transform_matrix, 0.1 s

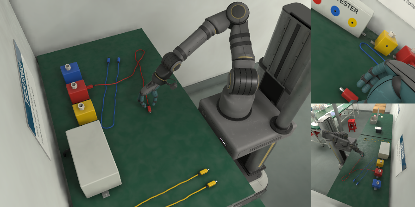R 390 -159 32, 4 18 -98, 98 -21 0, 25, tips 12 20 104, 18 58 105, 3 58 105. Base. Camera 651 544 940, -25 -59 -77, -92 40 -1
matrix: 0.211 0.977 0.037 0.390 0.960 -0.214 0.181 -0.159 0.184 -0.003 -0.983 0.032; gripper: 0.025; thumb: 0.012 0.020 0.104; index: 0.018 0.058 0.105; middle: 0.003 0.058 0.105
base: 0.000 0.000 0.000

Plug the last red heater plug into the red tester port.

matrix: 0.211 0.977 0.038 0.391 0.960 -0.214 0.180 -0.156 0.184 -0.002 -0.983 0.015; thumb: 0.012 0.021 0.104; middle: 0.003 0.059 0.106
